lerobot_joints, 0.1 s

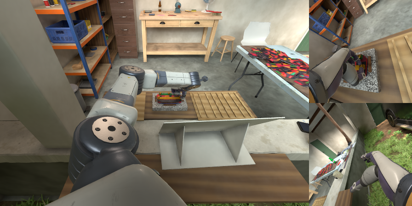R joints -8 33 24 139 -141 58 -92, 495 -313 282, 69 66 -30, 69 -72 -1, 96, tips 15 -12 123, 21 106 124, 4 106 125, -13 107 122, -28 104 102. L joints 65 64 -79 70 45 -80 101, 551 617 54, 0 1 -100, -5 -100 -1, 2, tips 19 -34 106, 19 -57 108, 7 -45 62, -10 -43 56, -22 -42 50. Torso joints 637. Base. Head 62 41. Camera 89 75 619, 35 67 -66, 89 -46 0
{"right_j1.pos": -8.5, "right_j2.pos": 33.0, "right_j3.pos": 24.1, "right_j4.pos": 138.8, "right_j5.pos": -141.4, "right_j6.pos": 57.5, "right_j7.pos": -92.5, "right_grip.pos": 100, "right_thumb_x.pos": 14.9, "right_thumb_y.pos": -12.1, "right_thumb_z.pos": 123.1, "right_index_x.pos": 21.1, "right_index_y.pos": 105.6, "right_index_z.pos": 124.2, "right_middle_x.pos": 3.9, "right_middle_y.pos": 106.3, "right_middle_z.pos": 125.3, "right_ring_x.pos": -12.5, "right_ring_y.pos": 106.7, "right_ring_z.pos": 121.6, "right_little_x.pos": -28.2, "right_little_y.pos": 104.4, "right_little_z.pos": 102.2, "left_j1.pos": 64.7, "left_j2.pos": 64.2, "left_j3.pos": -79.2, "left_j4.pos": 70.3, "left_j5.pos": 45.4, "left_j6.pos": -79.9, "left_j7.pos": 101.5, "left_grip.pos": 2, "left_thumb_x.pos": 18.8, "left_thumb_y.pos": -34.1, "left_thumb_z.pos": 106.4, "left_index_x.pos": 19.0, "left_index_y.pos": -56.9, "left_index_z.pos": 107.7, "left_middle_x.pos": 6.6, "left_middle_y.pos": -45.5, "left_middle_z.pos": 62.2, "left_ring_x.pos": -10.3, "left_ring_y.pos": -43.3, "left_ring_z.pos": 55.9, "left_little_x.pos": -22.3, "left_little_y.pos": -42.5, "left_little_z.pos": 50.3, "t1.pos": 637.4, "forward.pos": 0.0, "left.pos": 0.0, "turn_left.pos": 0.0, "pan.pos": 62.5, "tilt.pos": 41.4}

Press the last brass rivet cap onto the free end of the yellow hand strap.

{"right_j1.pos": -8.4, "right_j2.pos": 32.9, "right_j3.pos": 24.0, "right_j4.pos": 138.8, "right_j5.pos": -141.4, "right_j6.pos": 57.5, "right_j7.pos": -92.5, "right_grip.pos": 100, "right_thumb_x.pos": 14.9, "right_thumb_y.pos": -12.0, "right_thumb_z.pos": 123.1, "right_index_x.pos": 21.1, "right_index_y.pos": 105.6, "right_index_z.pos": 124.3, "right_middle_x.pos": 3.9, "right_middle_y.pos": 106.3, "right_middle_z.pos": 125.3, "right_ring_x.pos": -12.6, "right_ring_y.pos": 106.7, "right_ring_z.pos": 121.6, "right_little_x.pos": -28.2, "right_little_y.pos": 104.3, "right_little_z.pos": 102.2, "left_j1.pos": 64.1, "left_j2.pos": 63.9, "left_j3.pos": -79.2, "left_j4.pos": 69.7, "left_j5.pos": 45.3, "left_j6.pos": -79.2, "left_j7.pos": 101.7, "left_grip.pos": 0, "left_thumb_x.pos": 20.0, "left_thumb_y.pos": -43.2, "left_thumb_z.pos": 102.3, "left_index_x.pos": 20.5, "left_index_y.pos": -47.9, "left_index_z.pos": 102.0, "left_middle_x.pos": 6.6, "left_middle_y.pos": -45.5, "left_middle_z.pos": 62.1, "left_ring_x.pos": -10.4, "left_ring_y.pos": -43.3, "left_ring_z.pos": 56.0, "left_little_x.pos": -21.9, "left_little_y.pos": -42.5, "left_little_z.pos": 50.2, "t1.pos": 637.4, "forward.pos": 0.2, "left.pos": -0.1, "turn_left.pos": 0.0, "pan.pos": 62.5, "tilt.pos": 41.4}
